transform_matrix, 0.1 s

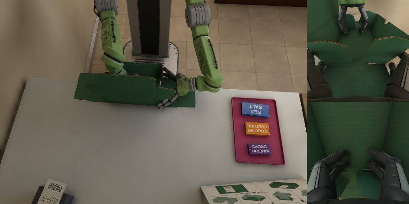R 580 -65 878, 0 0 -100, 100 2 0, 49, tips 18 -32 146, 18 33 147, -18 32 147, -18 -33 147. L 561 111 882, 1 -94 -35, -100 1 -5, 126, tips 18 96 132, 18 -101 129, -18 -91 136, -18 89 137. Base. Camera 1130 147 1932, -43 -5 -90, -9 100 -1
right matrix: -0.017 1.000 0.004 0.580 1.000 0.017 -0.003 -0.065 -0.003 0.004 -1.000 0.878; gripper: 0.049; thumb: 0.018 -0.032 0.146; index: 0.018 0.033 0.147; middle: -0.018 0.032 0.147; ring: -0.018 -0.033 0.147
left matrix: -0.049 -0.999 0.008 0.561 -0.354 0.010 -0.935 0.111 0.934 -0.048 -0.354 0.882; gripper: 0.126; thumb: 0.018 0.096 0.132; index: 0.018 -0.101 0.129; middle: -0.018 -0.091 0.136; ring: -0.018 0.089 0.137
base: 0.000 0.000 0.000

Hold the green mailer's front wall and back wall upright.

right matrix: -0.019 1.000 -0.006 0.577 1.000 0.019 -0.001 -0.065 0.000 -0.006 -1.000 0.867; gripper: 0.046; index: 0.018 0.030 0.147; middle: -0.018 0.031 0.147; ring: -0.018 -0.028 0.147
left matrix: -0.023 -1.000 0.008 0.565 -0.317 0.000 -0.948 0.108 0.948 -0.024 -0.317 0.882; thumb: 0.018 0.098 0.130; index: 0.018 -0.100 0.129; middle: -0.018 -0.092 0.134; ring: -0.018 0.080 0.143
